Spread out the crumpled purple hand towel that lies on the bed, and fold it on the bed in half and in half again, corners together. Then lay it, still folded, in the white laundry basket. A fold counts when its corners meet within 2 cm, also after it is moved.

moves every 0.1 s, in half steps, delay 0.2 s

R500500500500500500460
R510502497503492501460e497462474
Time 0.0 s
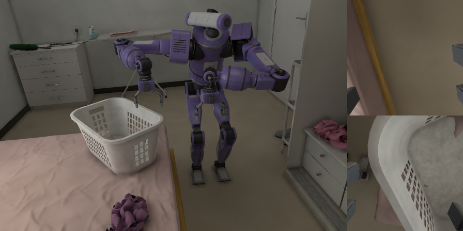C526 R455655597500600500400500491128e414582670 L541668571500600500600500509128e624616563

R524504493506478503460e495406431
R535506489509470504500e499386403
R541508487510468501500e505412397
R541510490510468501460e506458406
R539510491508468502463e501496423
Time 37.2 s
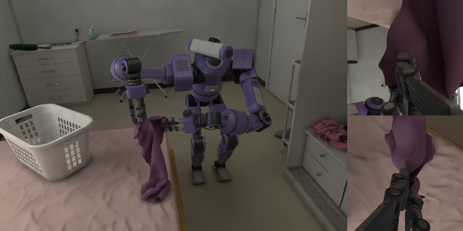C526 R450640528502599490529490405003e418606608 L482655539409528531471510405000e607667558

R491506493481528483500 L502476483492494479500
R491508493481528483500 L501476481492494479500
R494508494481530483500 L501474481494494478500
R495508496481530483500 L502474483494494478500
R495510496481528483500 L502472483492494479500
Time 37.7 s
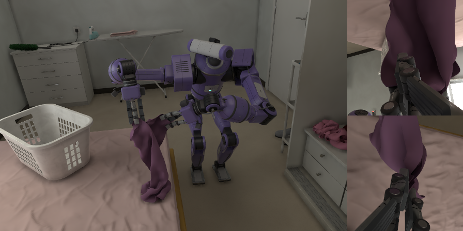C526 R447642526509596473501473404003e414614617 L482649534415548521479506402000e606651550

R496510498481528483500 L501474481495494480500
R499510498482528485500 L501474481495494480500
R501510497482528485500 L502474483492494479500
R501510497483528482500 L502474483492494479500
R501510497483530482500 L502476483494494478500
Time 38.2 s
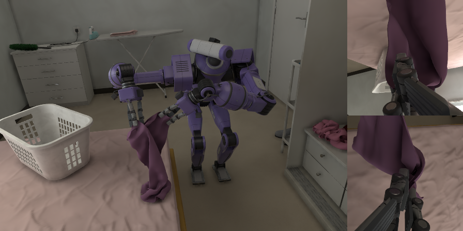C526 R447644525513588454470459414003e413625627 L483642529425565513486504401000e601634546

R502508496481530483500 L499476482494494478500
R505508497481528483500 L499476482493494481500
R506508499482522478500 L498478485493494483500
R508508498484518472500 L497478483492494486500e480452502
R509506499483516471500e509544534 L497478483494494490500e481456504
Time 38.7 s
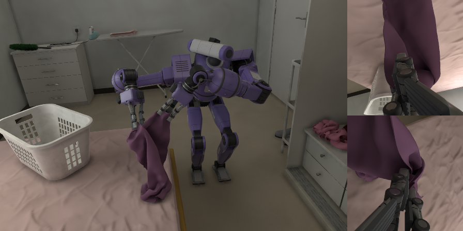C526 R448647524512576436442453433003e413636636 L483635524438578505492500400000e594619545

R512506500483514471500 L497478483494492490500
R513506499482514469500 L495480484494492490500
R512506497484514468500 L495482484492492491500
R515506498485514470500 L495480484492492491500
R516504500483514471500 L495478484494492490500
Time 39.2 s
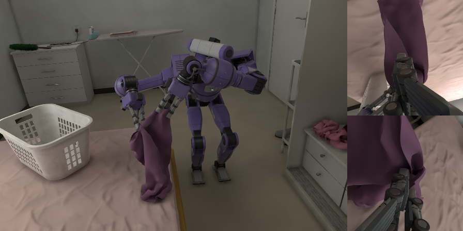C526 R451649524521560423421464450003e417649645 L482629520447585496498495400000e588609546

R516506500482514469500 L495480484493492488500
R515506498484514468500 L495482484491492489500
R516504500485516470500 L495482484492494491500
R516504500483516471500 L497480483494494490500
R516504500483514471500 L495480484494492490500
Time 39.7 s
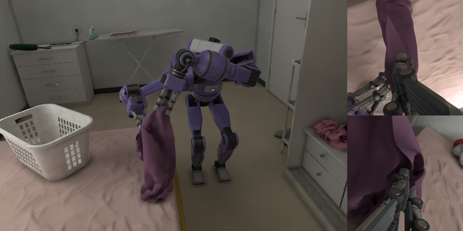C526 R455650523525540412408482466003e425666651 L480624515456589487505488401000e581600548

R515504498486512471500 L495482487492492491500
R509502499492508482500 L498488492
R504502500496504493500 L501496497499498498500
hold
hold
